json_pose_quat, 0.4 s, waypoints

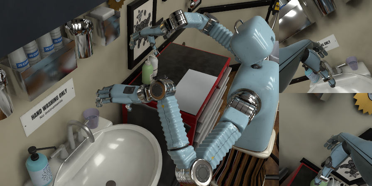R 599 -13 310, 0 0 -100, 100 0 0, 108, tips 16 23 126, 25 155 127, 7 155 127, -11 156 122, -28 156 103. L 506 385 287, 20 -15 -97, -96 -23 -16, 95, tips 16 -34 129, 25 -145 128, 6 -146 128, -11 -145 122, -28 -147 106. Camera 40 1053 988, 37 -69 -62, -87 -49 1
{"right": {"position": [0.599, -0.013, 0.310], "rotation": [0.000, 0.707, 0.707, -0.001], "gripper": 0.108, "thumb": [0.016, 0.023, 0.126], "index": [0.025, 0.155, 0.127], "middle": [0.007, 0.155, 0.127], "ring": [-0.011, 0.156, 0.122], "little": [-0.028, 0.156, 0.103]}, "left": {"position": [0.506, 0.385, 0.287], "rotation": [0.002, -0.775, 0.620, -0.124], "gripper": 0.095, "thumb": [0.016, -0.034, 0.129], "index": [0.025, -0.145, 0.128], "middle": [0.006, -0.146, 0.128], "ring": [-0.011, -0.145, 0.122], "little": [-0.028, -0.147, 0.106]}}

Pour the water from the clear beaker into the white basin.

{"right": {"position": [0.598, -0.014, 0.310]}, "left": {"position": [0.550, 0.363, 0.237], "rotation": [0.002, -0.825, 0.520, -0.222], "gripper": 0.088, "thumb": [0.016, -0.034, 0.127], "index": [0.025, -0.144, 0.127], "middle": [0.006, -0.144, 0.127], "ring": [-0.011, -0.144, 0.122]}}
